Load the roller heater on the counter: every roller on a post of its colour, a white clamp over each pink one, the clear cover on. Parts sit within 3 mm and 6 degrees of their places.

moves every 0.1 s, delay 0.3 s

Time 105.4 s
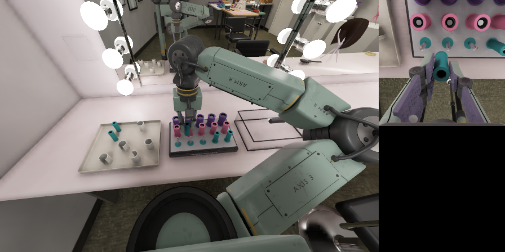C549 R503592335499600500599501511022e577552292 E494549

R513509502e502495487
R504506501e500496495
R500502501
hold
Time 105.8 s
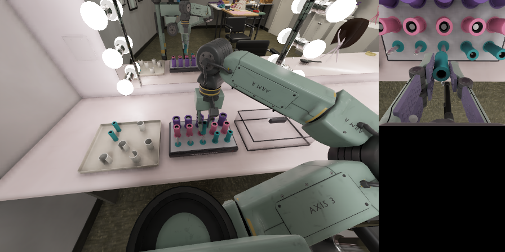C549 R517595338499600500599501510022e583552279 E494549

hold
R500505500
R500510499
R500516499
R500520500
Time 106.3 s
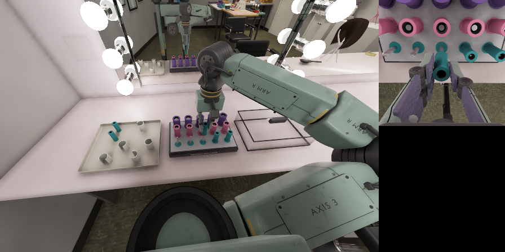C549 R518596338500600500599500510022e583551278 E494549

R500524501
R500526501
R500522500
R500515499500500500510
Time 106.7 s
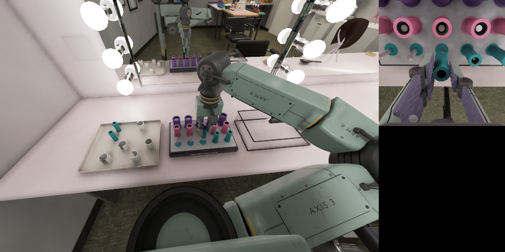C549 R518602338500600500599500510022e584555278 E494549

R500506500500500500508
R500501500
R500500500
hold
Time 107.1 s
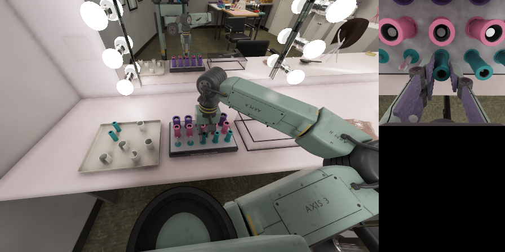C549 R518612338500600500599500510022e585559278 E494549

hold
R500496500
R500490500
R500482500
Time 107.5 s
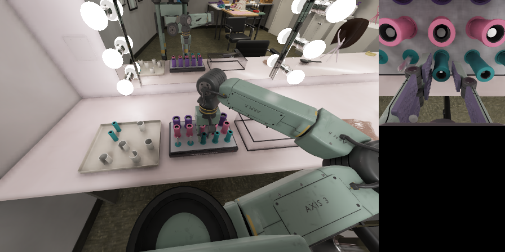C549 R518612338500600500599500510030e585559278 E494549

R497476500
R483477502e491482512
R467482503e485479524
R456492504e480482534
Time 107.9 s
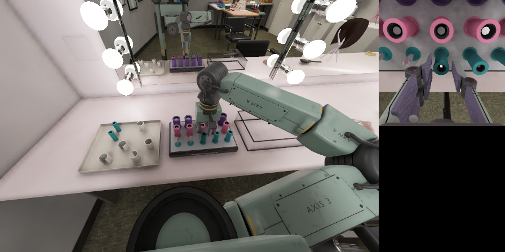C549 R517606338500600500599500510030e584557278 E494549

R450499504e477485539
R448503505e474487540
R449504505e472498544
R449504505e471508546
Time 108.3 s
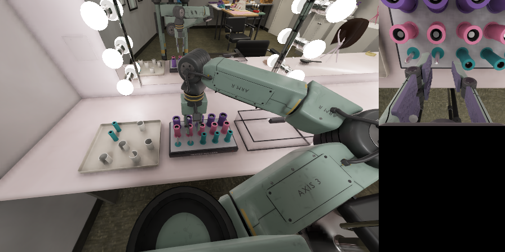C549 R502600340500600500599500510030e578549288 E494549

R449504504e467503542
R448503504
R448503504e460502537
R448504505e458512538
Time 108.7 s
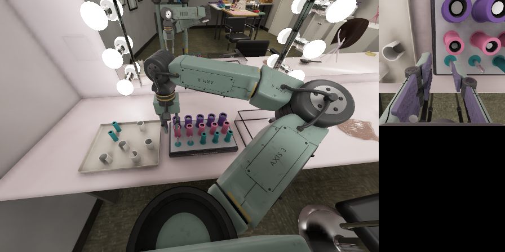C549 R480602342500600499599500510030e566547307 E494549

R450504505e457508532
R449503505
R448503505
R449504505
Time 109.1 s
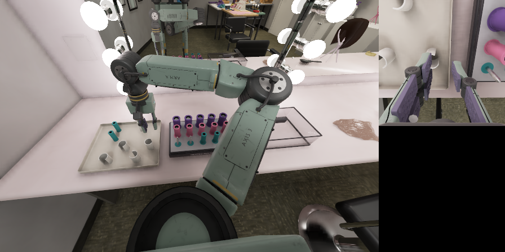C549 R457603343500600499599500510030e547549324 E494549

R450504504
R450503504
R450504505
R454507505
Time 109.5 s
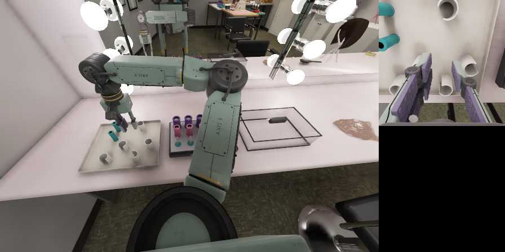C549 R434605345501600499599499510030e526549334 E494549

R462510504
R476511503
R489511502
R497507501
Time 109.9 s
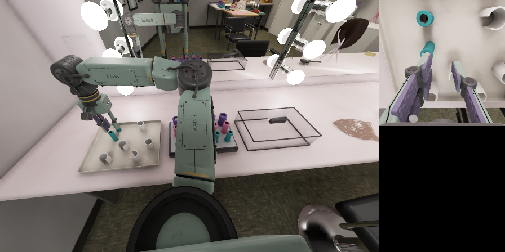C549 R413607347501600499599499510030e505550338 E494549

hold
hold
hold
R501505500
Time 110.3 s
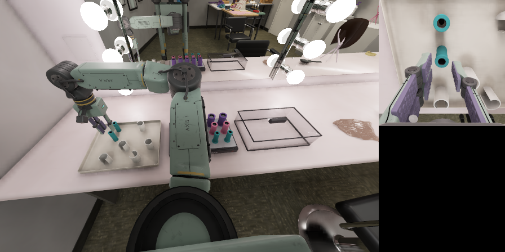C549 R408611347500600500599500510030e498553339 E494549

R500511500
R500518501
R500521500
R500517499
R500510500500500500488
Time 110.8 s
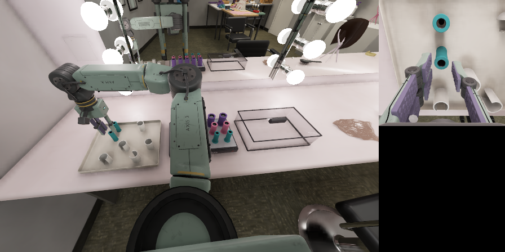C549 R409614347500600500599500510030e499554340 E494549

R500504500
R500502500
hold
hold
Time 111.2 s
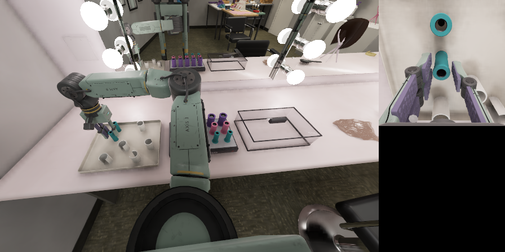C549 R409621347500600500599500510029e499557341 E494549

R500495500
R500487500
R500473500
R502461500
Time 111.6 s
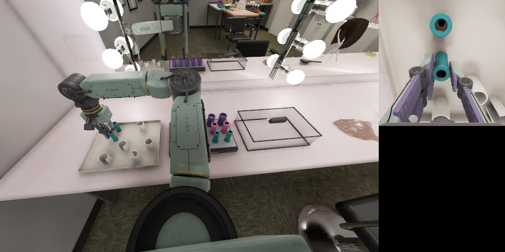C549 R409621347500600500599500510022e499557341 E494549

R508455499
R517455498
R531463497
R542472495
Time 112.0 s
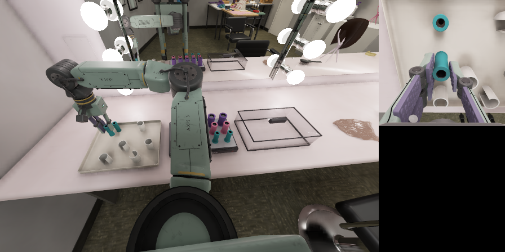C549 R409608347500600500599500510022e499552339 E494549

R549484494e546490489
R552493494e549494487
R552498494
R554500494
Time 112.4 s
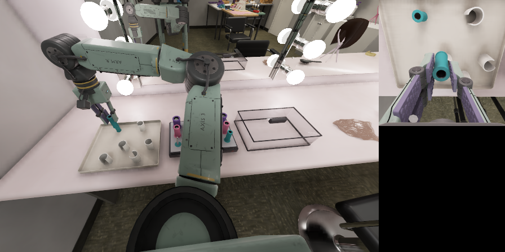C549 R424593345499600500599501510022e511544336 E494549

R554501494
R554501494
R553501494
R554501494
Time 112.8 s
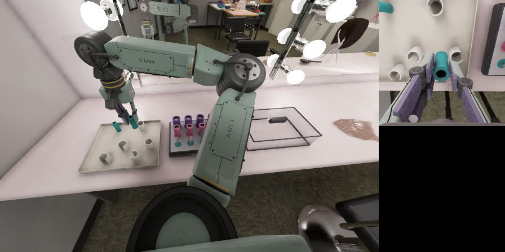C549 R447591343499600500599501510022e533544330 E494549

R552501494
R553501494
R554501494e539510462
R553501494e536497453
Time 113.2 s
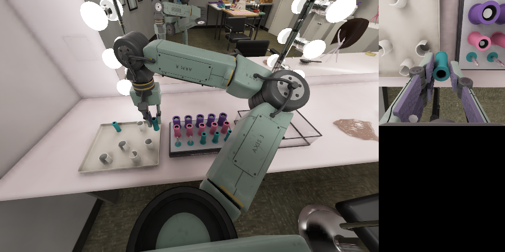C549 R470592341499600500599501510022e554548319 E494549

R547503494e530498456
R541506495e524507465
R528510497e516508476
R513510499e507501487
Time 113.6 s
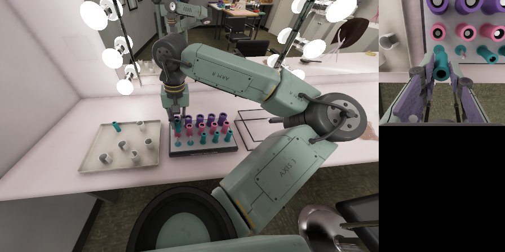C549 R493592338499600500599501510022e571551302 E494549

R504506500e502497494
R501502500e501499498
hold
hold
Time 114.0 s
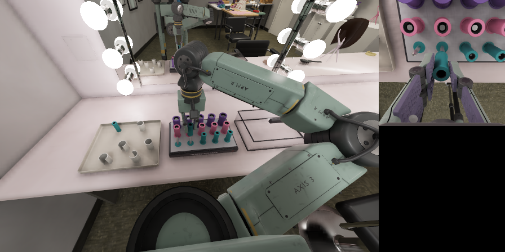C549 R503595337500600500599500510022e578553291 E494549

R500505500
R500511500
R500516500
R500520500
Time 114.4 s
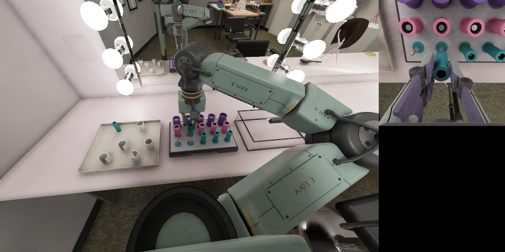C549 R503596337500600500599500510022e578553290 E494549

R500524500
R500525500
R500522500
R500514500501500500510
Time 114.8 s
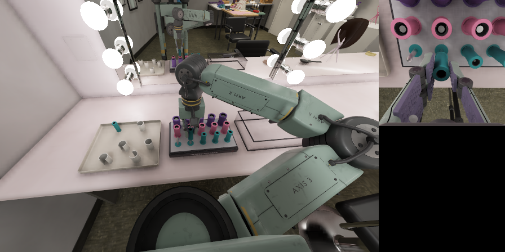C549 R503604337500600500599500510022e579557291 E494549

R500507499501500500508
hold
hold
hold
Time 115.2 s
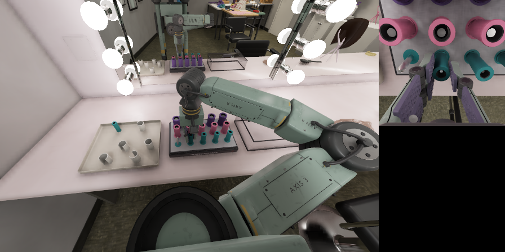C549 R503612337500600500599500510024e580561291 E494549

hold
R500496500
R500490501
R500482501
R497477501
